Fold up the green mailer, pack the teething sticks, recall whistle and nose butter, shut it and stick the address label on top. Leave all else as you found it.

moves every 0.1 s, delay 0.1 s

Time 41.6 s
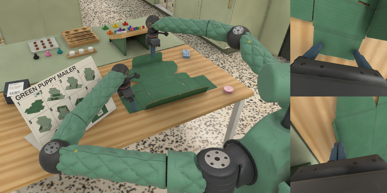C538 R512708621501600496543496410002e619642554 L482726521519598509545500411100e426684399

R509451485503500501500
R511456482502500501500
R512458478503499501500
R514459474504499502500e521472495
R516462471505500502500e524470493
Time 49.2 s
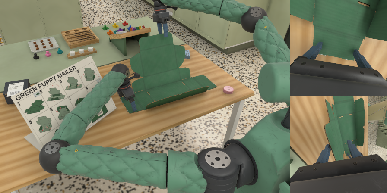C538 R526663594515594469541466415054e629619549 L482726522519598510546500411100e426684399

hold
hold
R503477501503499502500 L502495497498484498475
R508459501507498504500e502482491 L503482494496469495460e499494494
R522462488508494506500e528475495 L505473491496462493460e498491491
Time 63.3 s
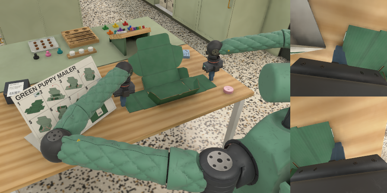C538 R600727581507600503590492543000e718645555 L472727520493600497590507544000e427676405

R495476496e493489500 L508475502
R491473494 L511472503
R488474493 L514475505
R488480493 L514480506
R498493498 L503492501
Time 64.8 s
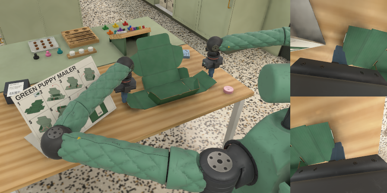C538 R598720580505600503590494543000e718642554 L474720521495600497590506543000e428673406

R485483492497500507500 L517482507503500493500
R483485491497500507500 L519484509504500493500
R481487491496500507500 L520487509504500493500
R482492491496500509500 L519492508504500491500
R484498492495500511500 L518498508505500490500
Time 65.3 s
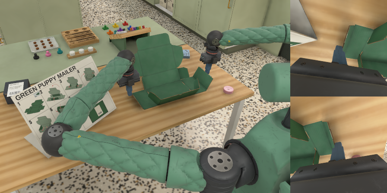C538 R590712576494600497590507543000e717641555 L482712525506600503590493543000e428672408

R487505493495500511500 L515505506505500489500
R489508493495500511500e503515503 L513508505505500489500
R489497492497500509500 L512496504506500492500
R488482491500500507500 L515482504506500496500
R483476488501500506500 L521476506505500497500
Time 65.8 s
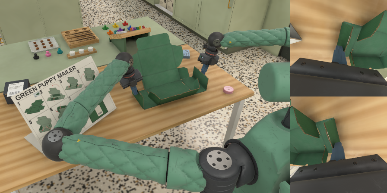C538 R583713573476597489587526542000e720646555 L489713528523597512587474542000e428677406

R477478486501500506500 L527478509505500497500
R473483484501500505500e480494506 L530483511505500498500
R471488483501500505500e478492506 L531487512505501498500e504497521
R471491483501500505500 L532491512505501497500
R471494483502500506500 L531494511505500497500
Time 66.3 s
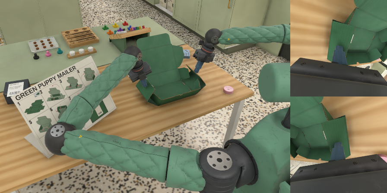C538 R571703566467594491584533543000e714642556 L503703533527594520586467538000e429675413

R471499483502499506500 L532499511505500498500
R475503485501499505500 L529503510504500498500
R484503490 L519504507
R497500496 L505501501
R514493505500500501500e511504498 L487495493501500499500
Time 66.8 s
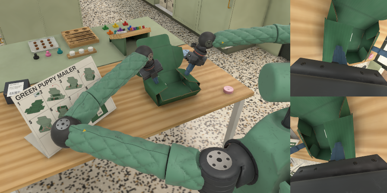C538 R557703559460591493581539544000e705642559 L517703539531591527585461536000e431676421

R529488512e526504493 L473489486
R539489517500500501500e532509491 L463489481
R542495519e534512490 L459494479
R543504521e534516490 L457504479
R540510519500500500525e529518491 L461509482500503501500
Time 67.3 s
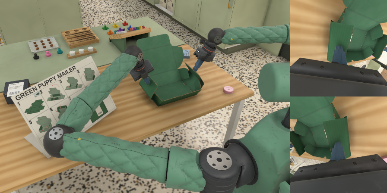C538 R572699565458591493580541544000e720645554 L503699532532591528584459535000e428676407

R532512514e522516493 L473498488501514504500
R523509509500500501540e514512495 L486482494503526508500
R519507507500500501540e511510496 L494474498504533510500
R518506507500500501540e511509496 L499475500504534510500
R517506506501500501536e511509496 L505480503503533510500
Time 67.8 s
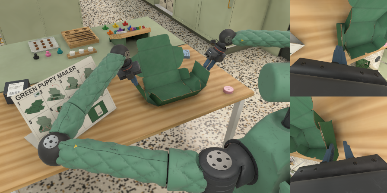C538 R587705573457590492580541544039e734651549 L490696527531593521594467504000e427675402

R516506506501500501500e510508496 L511486506503534510540
R511503503500500501500 L517491510504534510540
R504500501 L521495511504533509540e510496536
L522499511504534510540e511495536
L521503511504533510540
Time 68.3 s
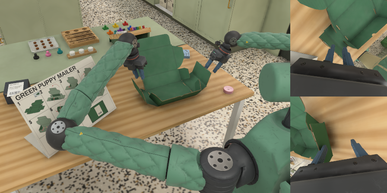C538 R593708575456589493579543544075e740654546 L496689531524597510583485446036e430671416

L521508510504533510540
L519511508504531509535
L512508504502520505500
hold
hold
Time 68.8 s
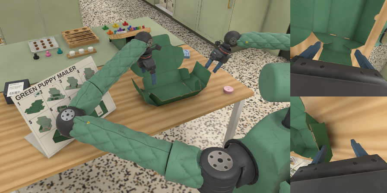C538 R593708575456589493579543544075e740654546 L506694536513599506544499410110e435672429

hold
hold
hold
hold
L499499498
hold
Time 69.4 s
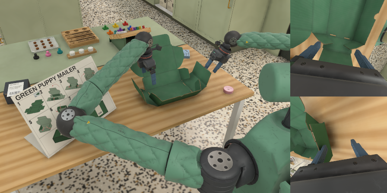C538 R593708575456589493579543544075e740654546 L506694536513599506543499410110e435672429

hold
hold
L497507498500500498500
L494515498500500495500
L493519497500501493500e496517491
L493518497500501493500e497513493
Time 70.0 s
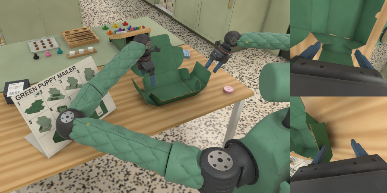C538 R593708575456589493579543544075e740654546 L505697536516599505543498410110e434674427

L496514497499500495500
L499509498
L500507499499500499500
L500506499498500500500
L501504496499500500500
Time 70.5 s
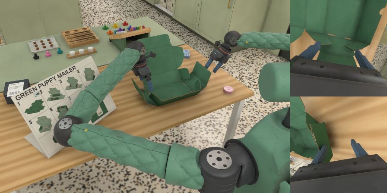C538 R593708575456589493579543544075e740654546 L503705535523597504542493410110e432679424

L503504494501500500500
L503505495502500501500
L502505498503500502500
L501505499504501502500
L501505499504501501500
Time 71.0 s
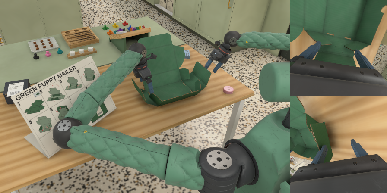C538 R593707575456589493579543544075e740654546 L503706534521598507543497410110e432679422

hold
hold
hold
R502498496501499499500
R499496491
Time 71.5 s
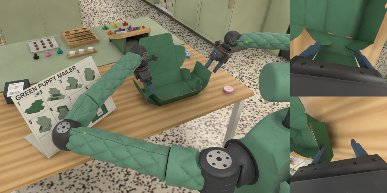C538 R593708575456589493579543544075e740654546 L504707534520597511543502410110e431680421

R483489485498499506500
R464483480494498512500e483503511
R452487476493498514500e474505516
R449494474494498513500e469506518 L500501499500500500500
R452504475496499508500e465504519
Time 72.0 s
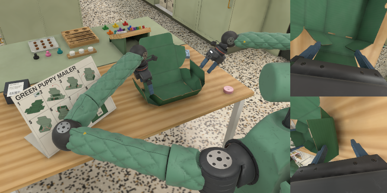C538 R581703567445583486572555543075e735655549 L504707534520597511542501409110e431680420

R458509478e463499518 L502501500500500500488
R474507486e472501513 L508501502500499500500
R490502494e488502506 L516501505499499500476
R501499499 L521503508500499500500
L521503509500500500486
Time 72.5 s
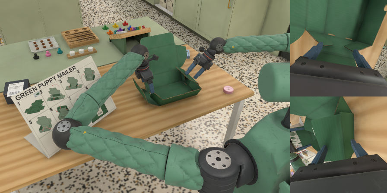C538 R564706559440578483568561542075e723654555 L506707535520597511543502410086e432680423

L517506506
L512507504500500500483
L507509501
L503508499500500500484
L502510498
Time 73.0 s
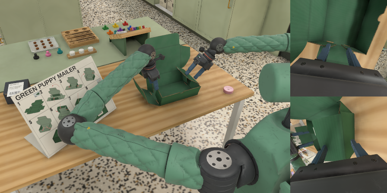C538 R564706559440578483567561542075e722654555 L513708538519597512544502410052e434681429

L501508499499500500486
L501511498
L500509498498500499500
L500508498498500499491e502503504
L500507499
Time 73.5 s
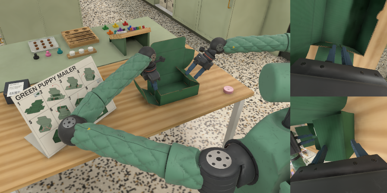C538 R564706559440578483567561542075e723654555 L514711538520597511544501410019e434682429

hold
hold
hold
hold
R497500497504501497485
R495501496508502494484
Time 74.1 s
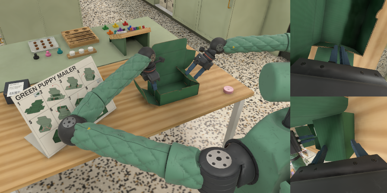C538 R564706559440578483567561542075e722654555 L514712538521597510544500410009e434682429

R495502497509502492500
R496503499509502492486
R498504501509502492500
R498505501510502492500
R498505502510503492500
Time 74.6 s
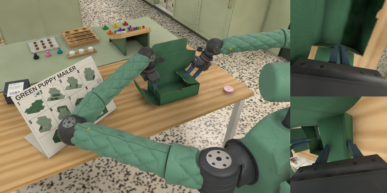C538 R562708558450586497575546547059e715646557 L514712538521597510544500410009e434682429

R498505502510503493496
R499504502510503494500
R499505503510503494495e480486502
R499508504511504494500
R500510505514504495490
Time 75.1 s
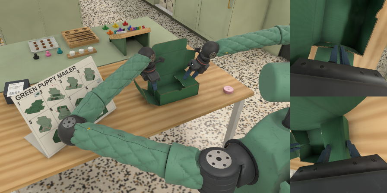C538 R561711560461591515582528550050e707637557 L514712538521597510544500410009e434682429

R501511506515504497500
R501511506514504498488
R503511506513504498500
R504511505512504498490
R507511504510504496485
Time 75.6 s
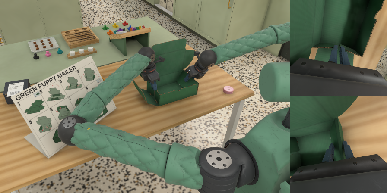C538 R562716563468586540587510548029e699633558 L514712538521597510544500410010e434682429

R508510503507505495500e483497502
R508511503503504495490
R507511503500502496490
R507511503499501497490
hold
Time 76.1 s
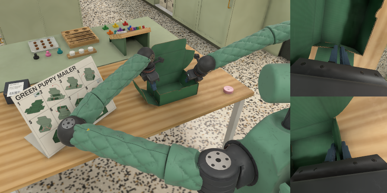C538 R563717564473582551590502544020e695631558 L513712537521597510544500410010e434682429

R506511503
hold
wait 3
R504512502500501496505
R504512501500501496511
R503513501
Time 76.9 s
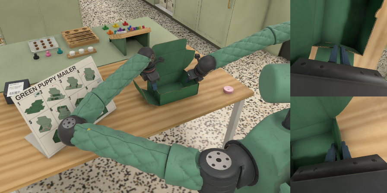C538 R563717564473582551590503544020e696631557 L513712537521597510544500410010e434682429

R501509500
hold
R502501500500500499494 L501503499500500501500
R503499500
R504498501500500499489
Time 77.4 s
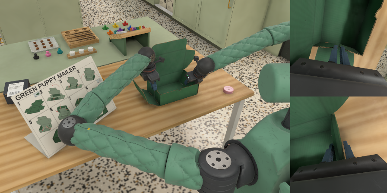C538 R563720564475583550590501544026e694632558 L514712537520597510544500410009e434682429

R504497501
R504497501500501499490
R504497501500501499490
R503498501500501498490
R503498501501501498490
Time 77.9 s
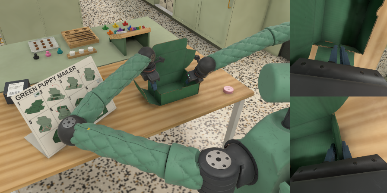C538 R564720564474583550590502544021e695632558 L514712537520597510544501410010e434682429

R502498500501500498490
R502498500
hold
hold
hold
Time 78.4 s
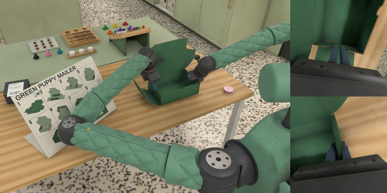C538 R564719564475583550590501544019e696632558 L513712537520597510544501410010e434682429

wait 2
R501500501501499496515
R502501502503498493500
R502502503505498490500
R502502503506499488500
R501501502504500492500
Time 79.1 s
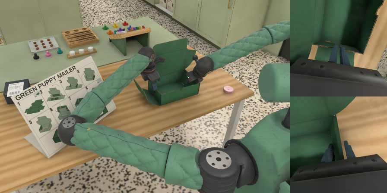C538 R565720566481582553588490546034e692629558 L514712538520597510544501410010e434682429

hold
hold
R502499500500500500466
hold
hold
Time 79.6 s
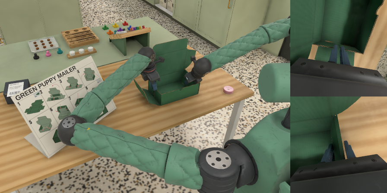C538 R565720566485582555588485545035e688627558 L513712537520597510544501410010e434682429

L501504499
hold
hold
hold
R500500500500501500500
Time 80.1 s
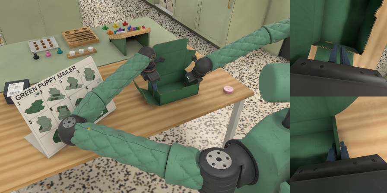C538 R565720566483582554588488546013e690628558 L514712537520597510544500410011e434682429

R501500500498501503500
R501500500498501505500e506507502
R502500501498501504500
R503499501498501504500
R503498499498500504500
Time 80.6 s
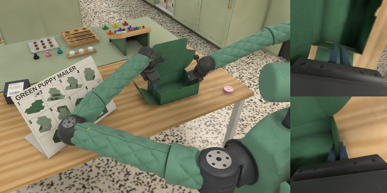C538 R565720566475583550589499545009e695631558 L514712537521597510544500410010e434682429

hold
R501497499499499502500
hold
hold
R501503499499499501506
R501509499500500500500
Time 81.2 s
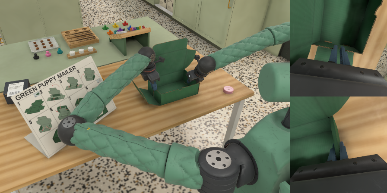C538 R565720566475583550590500544009e696632558 L514712537521597510544500410010e434682429

R501512499
R501515500
R501517500
R501518501500500500506
R500516501
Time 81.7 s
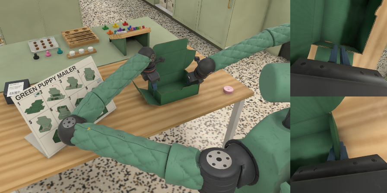C538 R565723566476584549590500544010e695634559 L514712537520597510544500410010e434682429

hold
R500509502
R500505502
hold
hold
R499504502 L493492497500500505500
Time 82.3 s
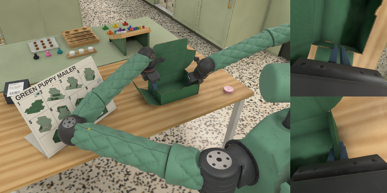C538 R565723566476584548590500544009e695634559 L514712537521597510544500410010e434682429

L487482494499499509540
L484482492499499514540
L486491492499499516540
L490510495499499513540
L496524498499500508500e502504505
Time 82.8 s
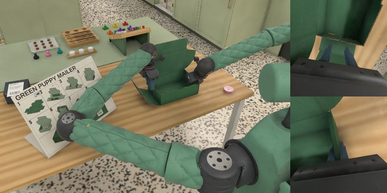C538 R565723566476584548590500544009e695634559 L507707535503600508544506410050e434675429

Re495503502 L507522503
L517509507500500501503
L523502510
L523500510500500500516
L522499510
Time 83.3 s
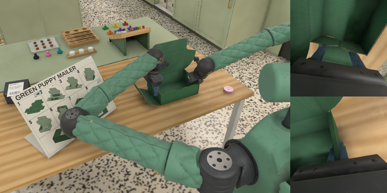C538 R565723566476584548590500544009e695633558 L512715537496600508544508411072e437676435

L520499509501500500522
L520499508
L517499507
L514499505500500500500
L508498503500500500475
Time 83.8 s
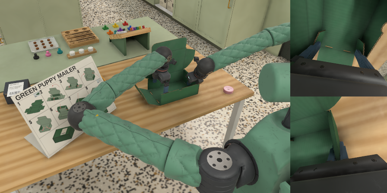C538 R565723566476584548590500544009e695633558 L522715542496600508544509411110e441677444

L499496499
L491491495
L491476493503500501500
L496462492507500502512e495483490
L499462489513501503500
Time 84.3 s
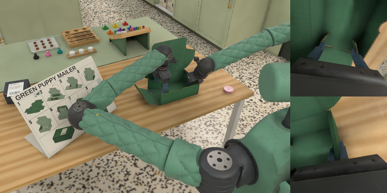C538 R565723566476584548590500544009e695633558 L521711541496599509544510411085e441675443

L497470489518501504518
L491480501517500506500
L485484518514500507500
L482489533508499507500
L481493538504498506500
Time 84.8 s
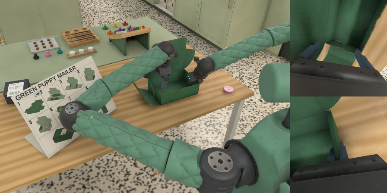C538 R565723566476584548590500544009e695633558 L517696541487593535541537417110e437669435

L488497525e506497512
L495498505501498500492e502498503
L492494480500488494500
L486491462498478487483
L482491453497472483500
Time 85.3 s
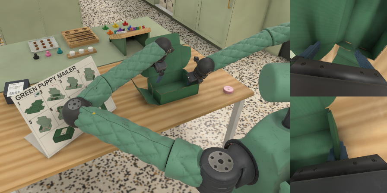C538 R565723566477584548590500544009e694633558 L511694549483592536546540421104e438667437

L481492453497471482491
L475494460496472482500
L467496467496473482491e486511457
L461498473497473482500e487510454
L459499476497473482500e489508454
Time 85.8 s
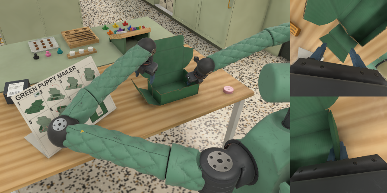C538 R565723566476584548590500544009e695633558 L498691528497596526588515454075e430672415

L461501479496473483500e492511461
L466506483496473483500e494511464
L479520489497473483500e496514473
L494533496497473483500
L504542501497473483500
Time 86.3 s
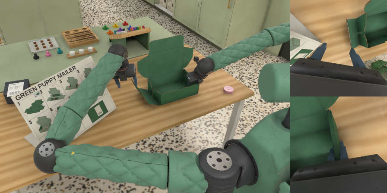C538 R565723566476584548590500544009e695633558 L479695518517596524598482503075e425677392

L507543503497474484500
L506528502498484490500
L503509500500494496500
hold
hold
